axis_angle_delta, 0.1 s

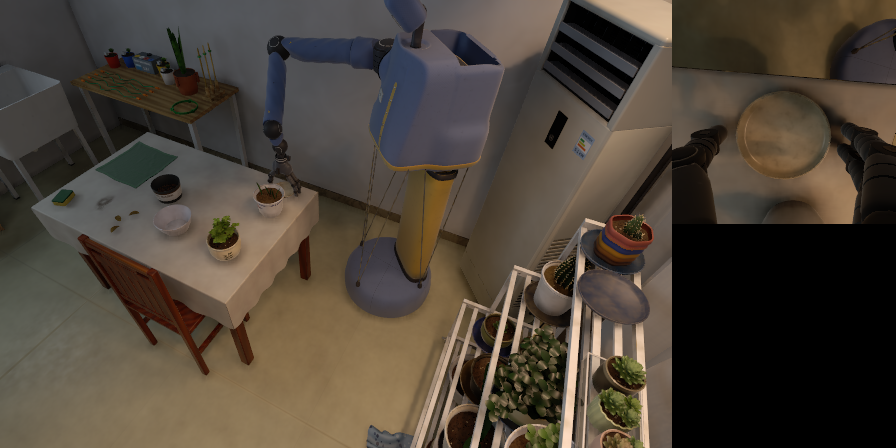R 597 -214 765, 1 0 -100, -78 62 0, 148, tips 0 -86 177, 15 84 178, -15 84 178. Base. Camera 683 1405 2140, -16 -68 -72, -98 21 2

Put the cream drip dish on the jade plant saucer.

position: 0.1 0.0 -0.5; rotation: 0.32 -0.93 -0.20 0.1; gripper: 14.8; thumb: 0.0 0.0 0.0; index: 0.0 0.0 0.0; middle: 0.0 0.0 0.0
base: 0.0 0.0 0.0
